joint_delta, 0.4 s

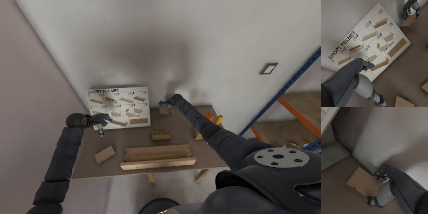R joints 37 23 -22 52 21 -48 17, 680 -355 911, 0 0 -100, 98 -19 0, 57, tips 14 11 124, 21 82 125, 4 82 125, -13 83 121, -27 79 109. L joints 33 12 -26 84 28 -72 -5, 619 103 1013, 0 0 -100, -87 50 0, 96, tips 15 12 123, 21 -103 125, 4 -106 125, -13 -107 121, -28 -104 103. Torso joints 891. Base. Camera 124 -33 1603, 63 -28 -72, -41 -91 0

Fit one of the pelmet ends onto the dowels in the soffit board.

R467525487601461478560485t501523497i500489499m500492499r500496499l500500500 L499501500502500500501486t500488501i500510500m500513500r500513500l500509505 B500500500
